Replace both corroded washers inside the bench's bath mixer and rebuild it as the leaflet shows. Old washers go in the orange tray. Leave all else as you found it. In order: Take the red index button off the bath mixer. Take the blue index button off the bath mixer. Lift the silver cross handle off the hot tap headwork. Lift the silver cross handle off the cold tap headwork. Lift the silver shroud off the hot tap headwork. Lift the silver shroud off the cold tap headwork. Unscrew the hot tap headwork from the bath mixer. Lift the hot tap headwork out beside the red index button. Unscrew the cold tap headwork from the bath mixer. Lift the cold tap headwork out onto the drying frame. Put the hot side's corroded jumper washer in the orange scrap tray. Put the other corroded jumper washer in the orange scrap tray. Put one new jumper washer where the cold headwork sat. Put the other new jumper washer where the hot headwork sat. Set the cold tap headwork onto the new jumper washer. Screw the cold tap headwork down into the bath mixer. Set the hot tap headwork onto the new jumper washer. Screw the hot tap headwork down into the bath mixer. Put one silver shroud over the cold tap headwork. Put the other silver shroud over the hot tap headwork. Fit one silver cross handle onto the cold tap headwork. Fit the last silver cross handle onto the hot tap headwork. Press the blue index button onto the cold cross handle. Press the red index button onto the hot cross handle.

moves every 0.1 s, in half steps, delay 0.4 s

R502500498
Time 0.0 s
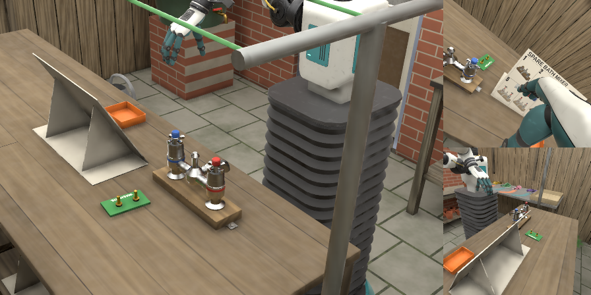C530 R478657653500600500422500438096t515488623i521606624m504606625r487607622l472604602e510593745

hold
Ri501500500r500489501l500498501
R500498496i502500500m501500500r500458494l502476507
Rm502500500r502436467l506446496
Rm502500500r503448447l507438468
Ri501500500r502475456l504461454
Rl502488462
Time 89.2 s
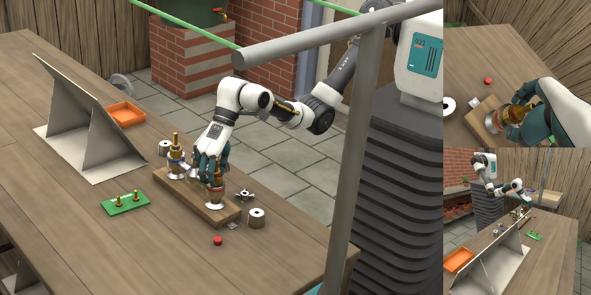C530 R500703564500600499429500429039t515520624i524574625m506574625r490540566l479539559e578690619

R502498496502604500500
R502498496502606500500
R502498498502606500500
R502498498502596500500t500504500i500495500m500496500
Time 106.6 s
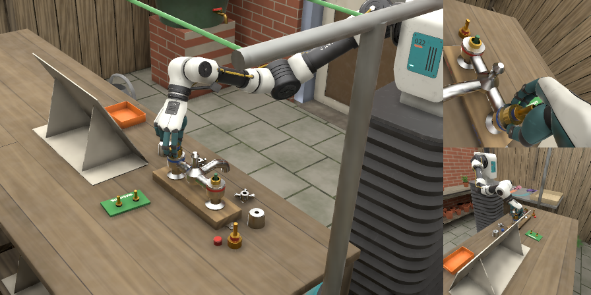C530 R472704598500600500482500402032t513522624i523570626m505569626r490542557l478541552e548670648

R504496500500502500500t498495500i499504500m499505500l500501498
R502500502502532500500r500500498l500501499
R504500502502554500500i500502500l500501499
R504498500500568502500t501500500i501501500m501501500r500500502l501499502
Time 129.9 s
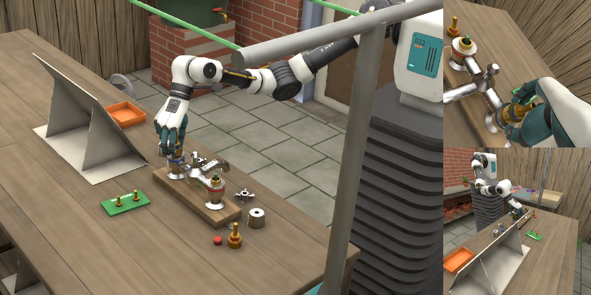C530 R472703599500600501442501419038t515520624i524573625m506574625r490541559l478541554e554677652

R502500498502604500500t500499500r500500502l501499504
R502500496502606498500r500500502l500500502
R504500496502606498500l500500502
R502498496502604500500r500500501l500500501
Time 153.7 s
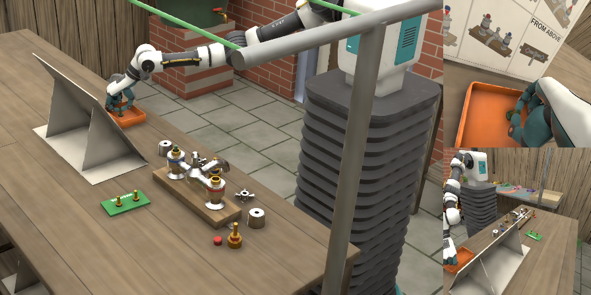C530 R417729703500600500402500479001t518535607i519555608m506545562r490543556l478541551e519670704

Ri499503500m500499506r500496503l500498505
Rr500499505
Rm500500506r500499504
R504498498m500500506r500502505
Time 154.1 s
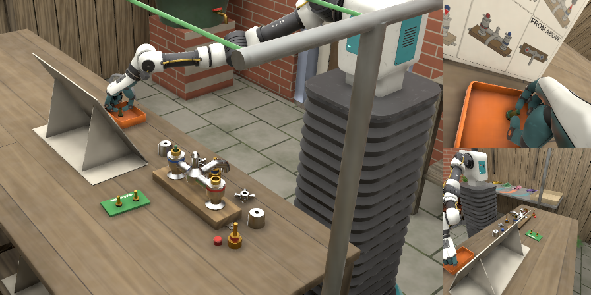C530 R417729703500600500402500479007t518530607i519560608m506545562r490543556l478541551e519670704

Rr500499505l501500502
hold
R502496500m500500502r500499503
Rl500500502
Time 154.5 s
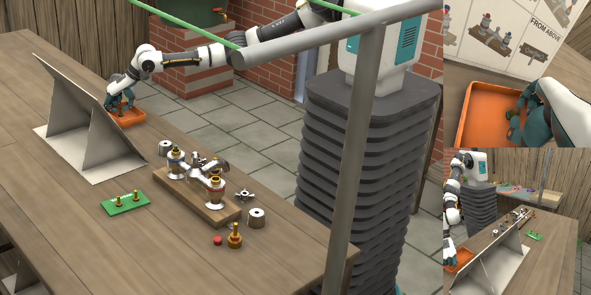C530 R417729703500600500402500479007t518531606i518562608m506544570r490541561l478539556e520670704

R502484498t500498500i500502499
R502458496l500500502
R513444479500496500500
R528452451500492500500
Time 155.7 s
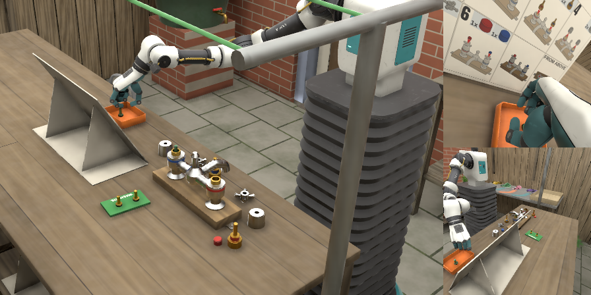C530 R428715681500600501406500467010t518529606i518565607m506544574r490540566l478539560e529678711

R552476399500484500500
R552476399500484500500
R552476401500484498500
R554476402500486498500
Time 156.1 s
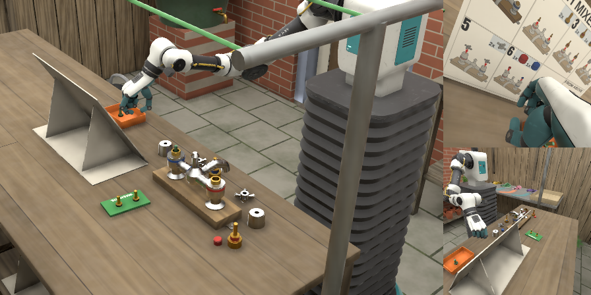C530 R439710661500600501409500458010t518529606i518565607m506544574r490540566l478539560e532685702

R554474400498486500500
R554476400500484500500
R552476403500484500500
R554476400500484500500
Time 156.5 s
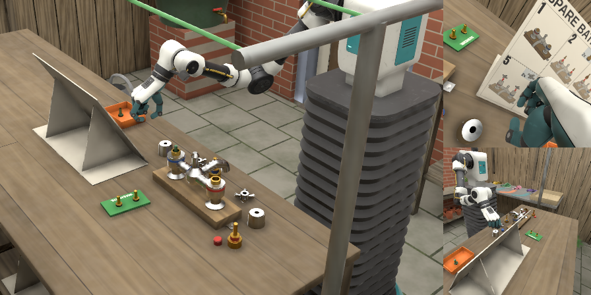C530 R452705638500600500415500447010t518529606i518565607m506544574r490540566l478539560e536690685

R552476403500486500500
R549476409500486500500
R543480423500488500500
R533486441500490500500
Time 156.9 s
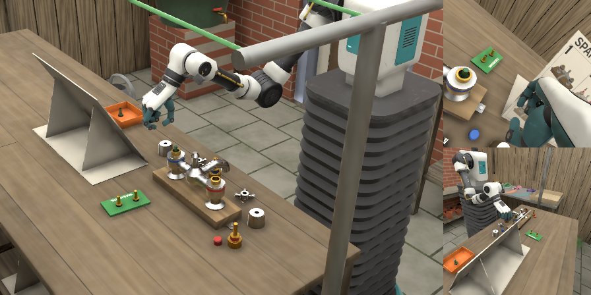C530 R461701620500600500421500439010t518529606i518565607m506544574r490540566l478539560e542691665

R520492466
R510496485
R504498496
hold
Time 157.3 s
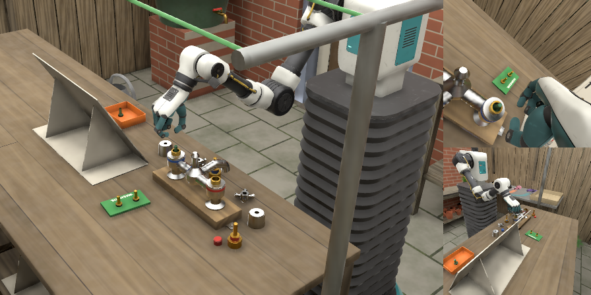C530 R471696601500600500428500431010t518529606i518565607m506544574r490540566l478539560e548688649

hold
hold
hold
R500500500
hold
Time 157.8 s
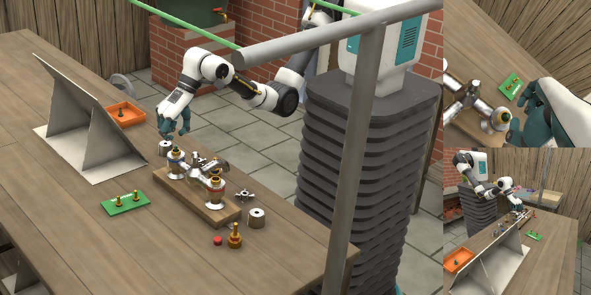C530 R472696599500600500428500431010t518529606i518565607m506544574r490540566l478539560e549688648

R502500500
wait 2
R502520500
R502538498
R502546500
R502538498
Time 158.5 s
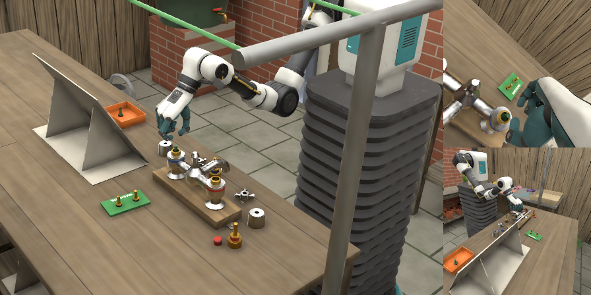C530 R472696599500600500428500431010t518529606i518565607m506544574r490540566l478539560e549688648

R502524500
hold
R502498500
Rt500505500i500496500
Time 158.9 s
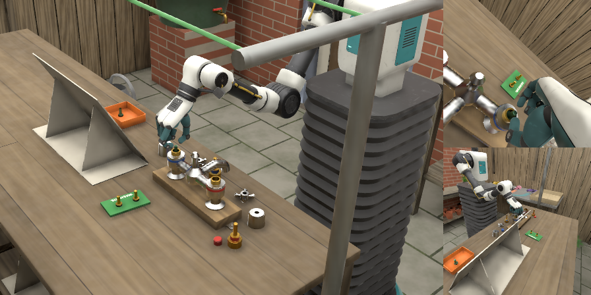C530 R472705599500600500428500431010t518529606i518565607m506544574r490540566l478539560e551690650

hold
Ri500496500
Rt500502500i501496500
Ri501496500
Rt500502500i501496500
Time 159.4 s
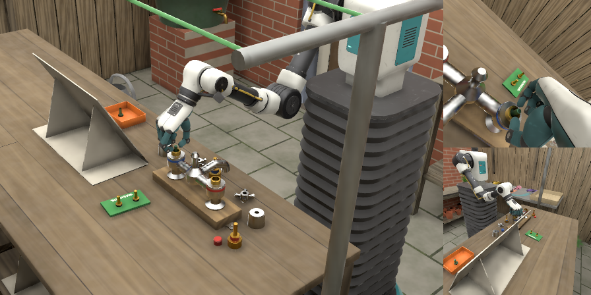C530 R472706599500600500428500431008t518531606i518563607m506544574r490540566l478539560e552691650

Rt500503500i500496500
Ri500496500
Rt500499499i500499499
Rt500502498i500498498m500500498r500500498l500500498
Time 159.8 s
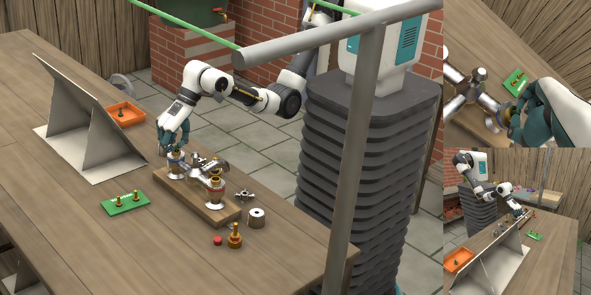C530 R472706599500600500428500431002t518534606i519558607m506544574r490540566l478539560e552691650

Rt500503497i500497497m500500497r500500497l501500497
Rm500500497
Rt501504499i501496499m500500497r500500497l501501497
Rm500500497r500500497
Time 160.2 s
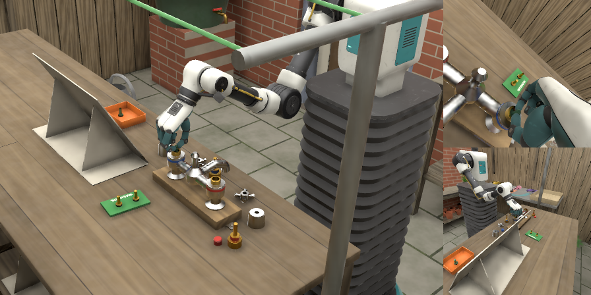C530 R472705599500600500428500431001t518534606i519556608m506544574r490540566l478539560e552691650

Rm500500497l500500498
R502496500t500503499m500500497r500500497l500500498
R502480500
R502462502m500500497r500501497l500501498
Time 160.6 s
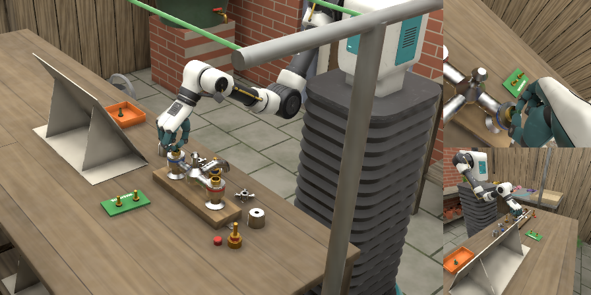C530 R472706599500600500428500431000t518536605i519556607m507544571r490540563l479540556e552691650

R492458517500502500500
R481468538500506498500t500504498i500495497m500500497r500501498l500501498
R468490563500510498500
R460506582500514500500
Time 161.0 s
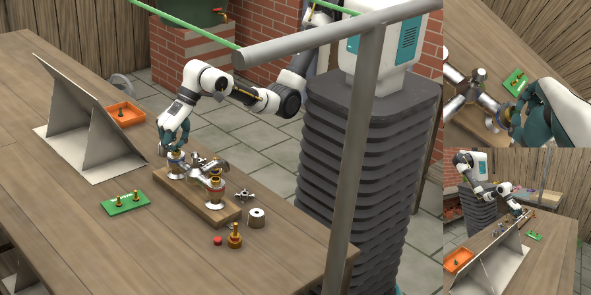C530 R472703599500600500428500431000t518536606i519556608m507544567r490540559l479540554e550690650

R455518593500514500500m500501498r499501499l500501499
R452518595500516500500
R452518597500516500500
R452516595500516502500r500501499
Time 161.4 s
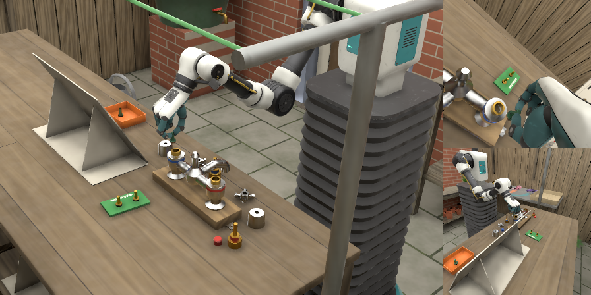C530 R467699609500600500425501434000t517536606i519555608m507544564r490541557l478541551e544690659

R454516595500516502500
R452516595500516500500
R452518595500516500500
R452518597502516500500
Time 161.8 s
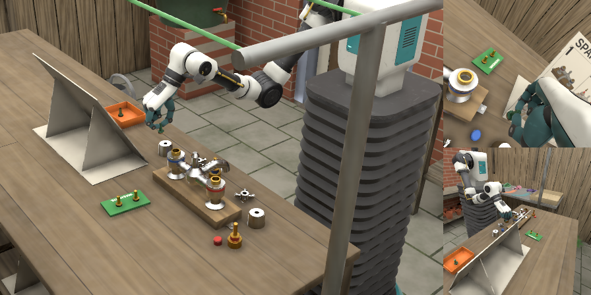C530 R457703629501600500418500443000t517536606i519555608m507545562r490542556l478542551e537691679

R452516595500516502500
R452516595500516502500
R452516595500516502500
R454516595500516500500
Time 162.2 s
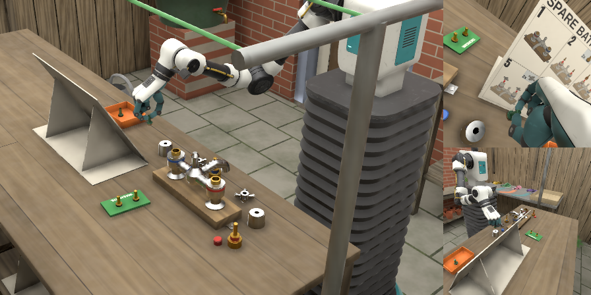C530 R446707649501600500412500453000t517536606i519555608m507545562r490543556l478542551e533686697

R452516595500516500500
R452516595502516500500
R453516589502514502500
R458514582500514502500
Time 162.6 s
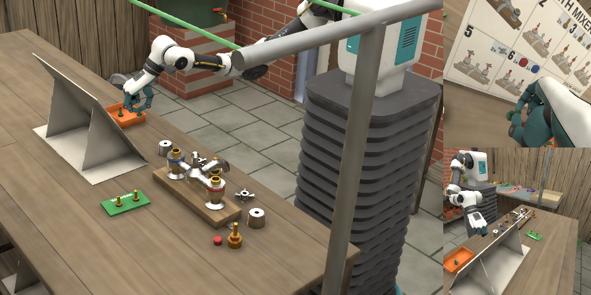C530 R436710669500600500407500464000t517536606i519555608m507545562r490543556l478542551e530680710

R470510563500510502500
R478506546502508502500
R491502521
hold
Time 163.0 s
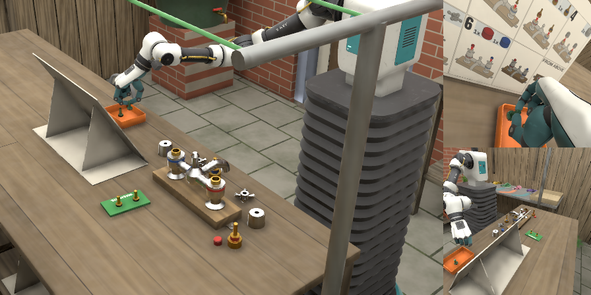C530 R425714689500600500404500474000t517536606i519555608m507545562r490543556l478542551e526674713

R502500498500500500500
hold
R502498498
R502500498
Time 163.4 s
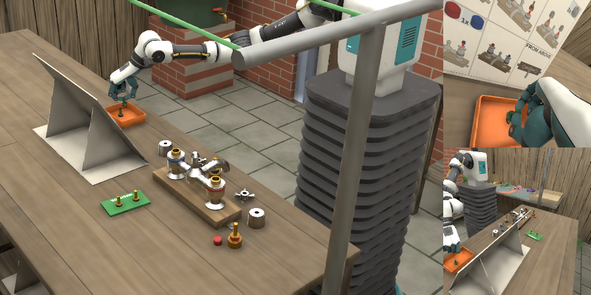C530 R421715697500600500402500478000t517536606i519555608m507545562r490543556l478542551e525672714

R507512495
R509530491
R507546491
R504552496
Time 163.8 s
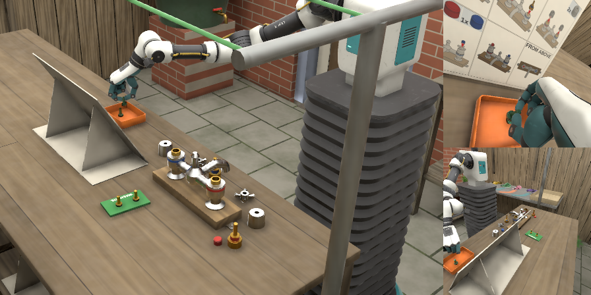C530 R421716697500600500402500479000t517536606i519555608m507545562r490543556l478542551e525672713

R502546498
R502534500t501503499i501496498
R502516498t500501500i500499500
Rt500499500i500501500
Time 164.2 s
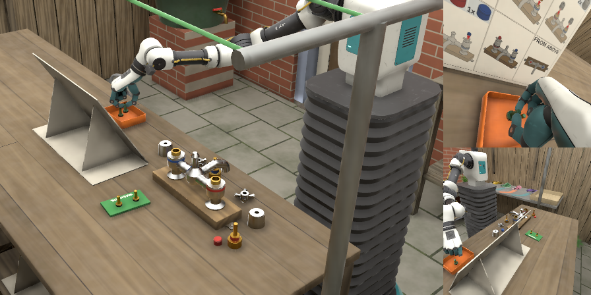C530 R422726696500600500402500479000t517536606i519555608m507545562r490543556l478542551e526675710

Rt500496501i500503500
Rt500495500i499504499
hold
Rt500499499i499504500m500500501r500500501l500500501
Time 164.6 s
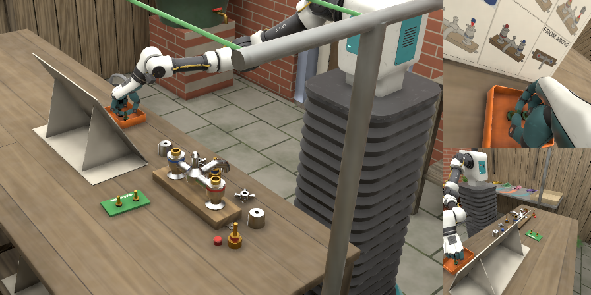C530 R422729696500600500402500478001t517535606i519556608m507545562r490543556l478542551e526676709

Rt500501500m500499505r500500503l500498504
Rm500498507r500499504l501497504
R502496498m500498508r500498507l500499503
Rm500500506r500499504l501498503
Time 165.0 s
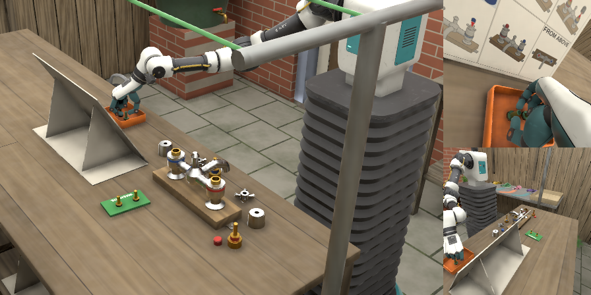C530 R422729696500600500402500479007t517531606i518560607m507545562r490543556l478542551e526676709

Rm500500505r500501503l501498503
Rm500500502r500500502l501499503
Rm499500502r500499503
hold
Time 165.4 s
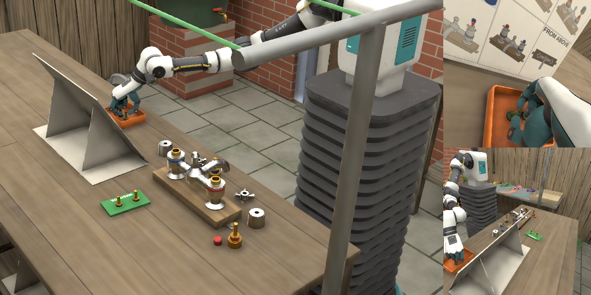C530 R422729695500600500402500478006t517532606i518562608m507543571r490541563l478540555e526676709

R502486500l500500501
R502466498l500500501
R508450485
R521446460
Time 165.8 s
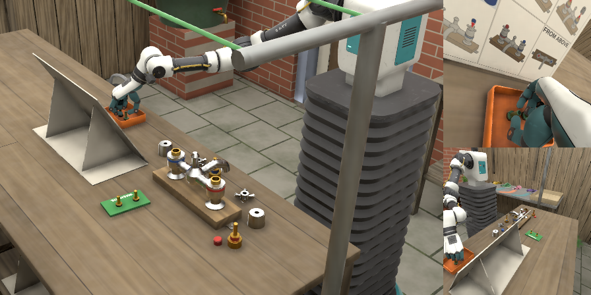C530 R422729695500600500402500479006t517532606i518562608m506543574r490540565l479539558e526676709

R534450438
R544458421
R547464411
R548466405
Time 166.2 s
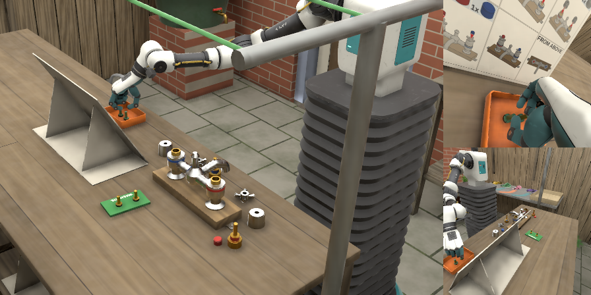C530 R424721692500600500402500479006t517532606i518562608m506543574r490540566l479539559e527676712

R547466407
R549464407
R549462407
R547464407
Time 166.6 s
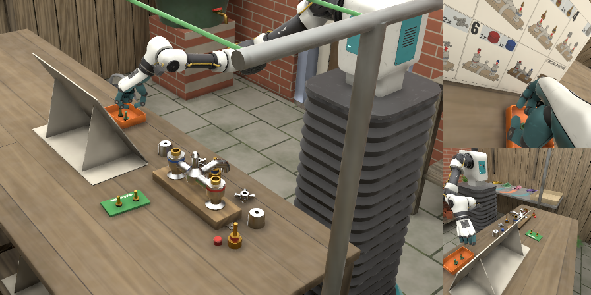C530 R433713675499600500402499479006t517532606i518562608m506543574r490540566l479539559e531681709

R547466407
R547464409
R547464409
R547466411
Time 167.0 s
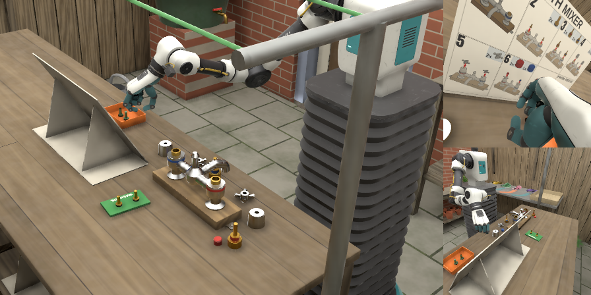C530 R443705655500600500402500479006t517532606i518562608m506543574r490540566l479539559e534687695

R542470420
R534474436
R523484458
hold
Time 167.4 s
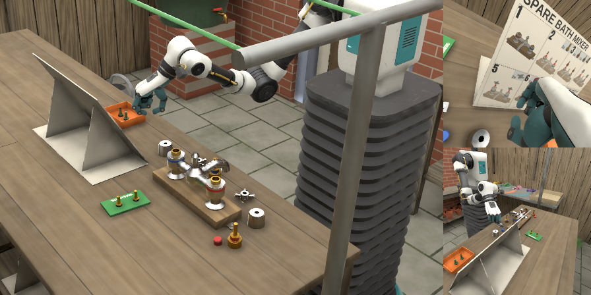C530 R453698637500600500402500479006t517532606i518562608m506543574r490540566l479539559e538690675

R505498495
hold
hold
B501498504
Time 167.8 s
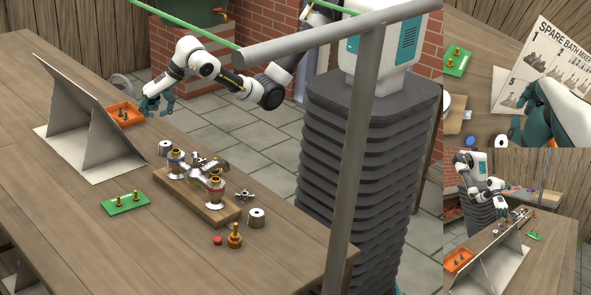C530 R458695627500600500402500479006t517532606i518562608m506543574r490540566l479539559e541690664

B504493517
B508486535
B512480551
B514476560
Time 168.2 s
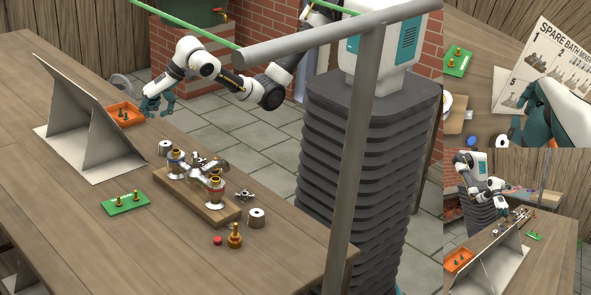C530 R458695627500600500402500478006t517532606i518562608m506543574r490540566l479539559e540690663

B515475563
B515475562
B512479553
B509485539
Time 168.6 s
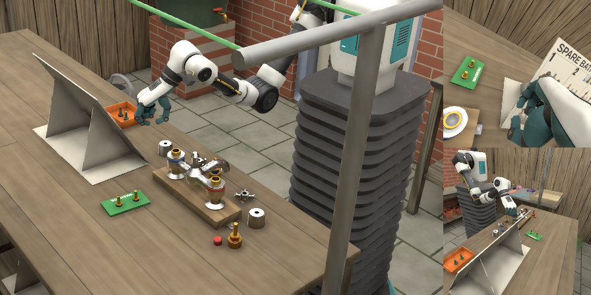C530 R453695606500600500407500463006t517532606i518562608m506543574r490540566l479539559e531690656

B504493520
hold
hold
hold
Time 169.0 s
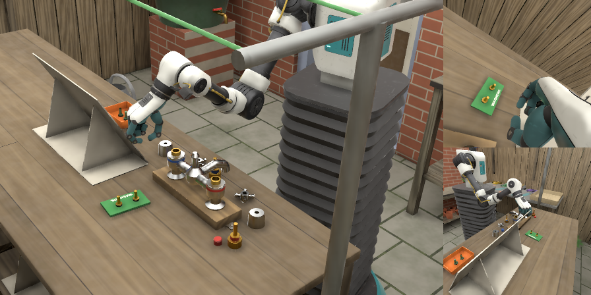C530 R452695588500600500413500451006t517532606i518562608m506543574r490540566l479539559e522690646

hold
hold
hold
hold
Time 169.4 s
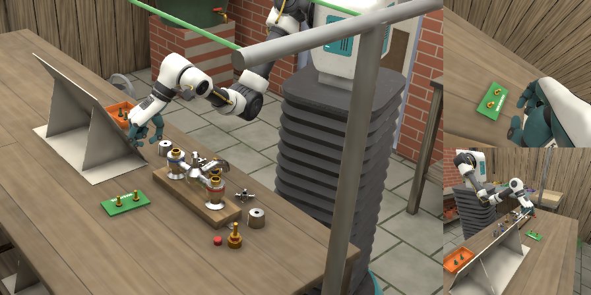C530 R453695586500600500413500450006t517532606i518562608m506543574r490540566l479539559e522690646

R497512494500492500500t500497500i499503500
R491528487500484500500
R486546480500476500500i500502500
R485554474500472500500
R481558472500468500500
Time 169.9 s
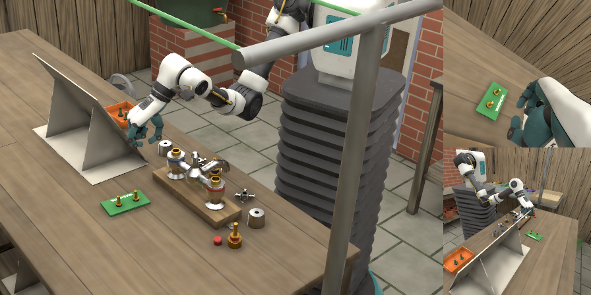C530 R453696586500600500414500449006t517531606i518563608m506543574r490540566l479539559e521690646

R481558470500466502500
R481556472498468502500
R485552474498472502500
R488538482498480502500
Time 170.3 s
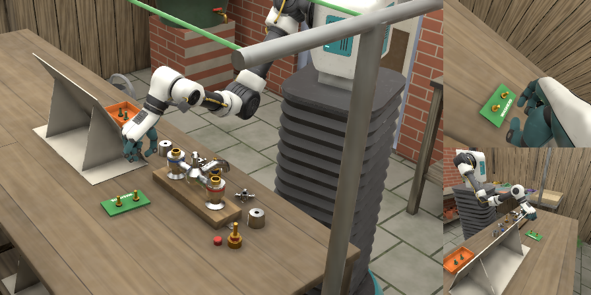C530 R449707581501600501426501433010t517529606i518565608m506543574r490540566l479539559e519689648

R493526487500484500500
R497510494
R500502498
hold
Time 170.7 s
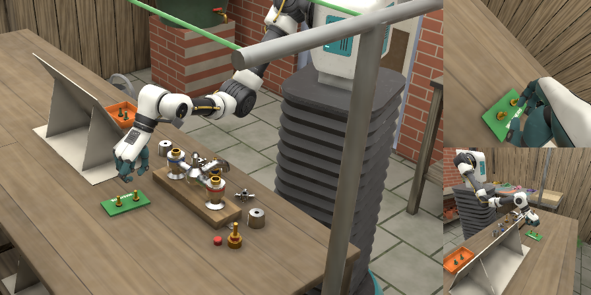C530 R445718576500600500440500420010t517529606i518565608m506543574r490540566l479539559e516687648

hold
R504518500
R508536503
R508544503
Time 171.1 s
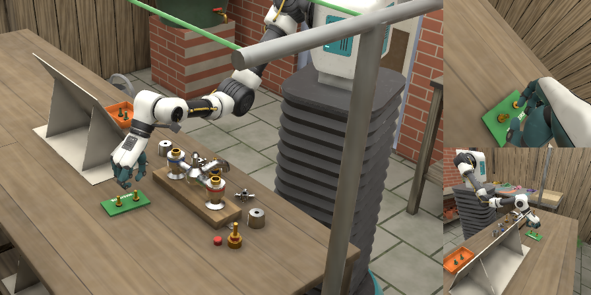C530 R444719575500600500443500418010t517529606i518565608m506543574r490540566l479539559e515687647

R504534500
R502520500
R502508500
hold
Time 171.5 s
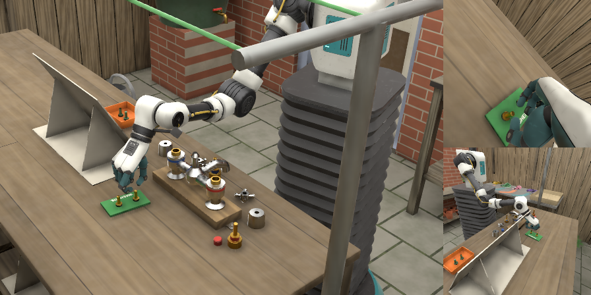C530 R445725576500600500443501418010t517529606i518565608m506543574r490540566l479539559e517688648

Rt500505500i500495500
hold
Ri500495500
Ri500495500
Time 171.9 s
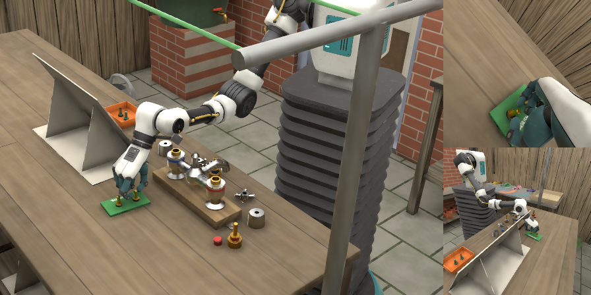C530 R445728576500600500443500418010t517529606i518565608m506543574r490540566l479539559e517688648

Ri500495500
Rt500501500i500495500
Rt500502500i501494499
Rt500503500i501494499
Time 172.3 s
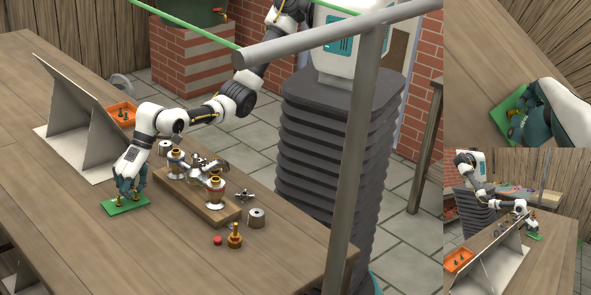C530 R445728576500600500443500418003t517534606i518560608m506543574r490540566l479539559e517688648

Rt500500499i500498499
Rt501502498i501497498m500500498r500500498l500501499
Rt501504498i501496497m501500497r500500497l501500497
Rt501504498l501501497
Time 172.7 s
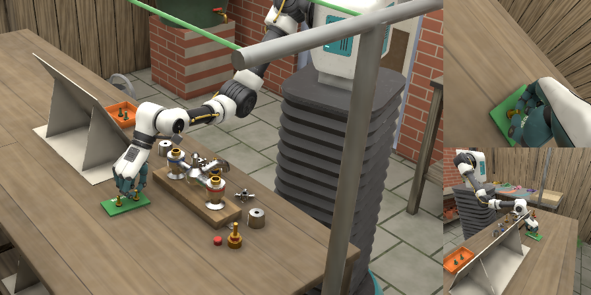C530 R445728576500600500443500418000t517535607i519555609m506543574r490540566l479539559e517688648

Rt500505499i500495498m500500497r500500497
Rm500500497r500500497l501501498
Rm500500497l500500498
R502494500m500500497r500500497l500500498
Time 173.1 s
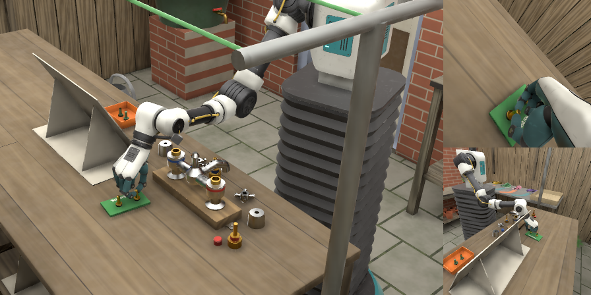C530 R445728576500600500443500418000t518535606i519555608m507543572r490540563l479539557e517688648

R504474500
R507450505i501495497m500500497r500501497l500501498
R524430519
R542422533t501504498m500500497r500501498l500501498
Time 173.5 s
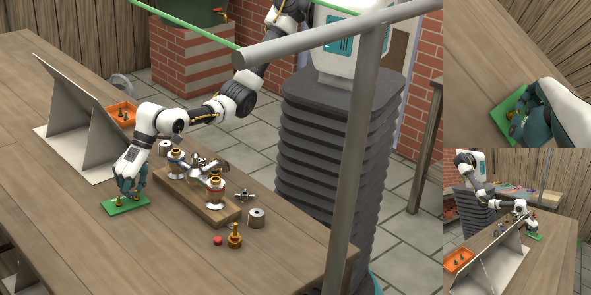C530 R445728576500600500443500418000t517535606i519555609m507543568r490540560l479540554e517688648

R557416545
R563414550
R564414552m500501499r499501499l500501499
R564416552
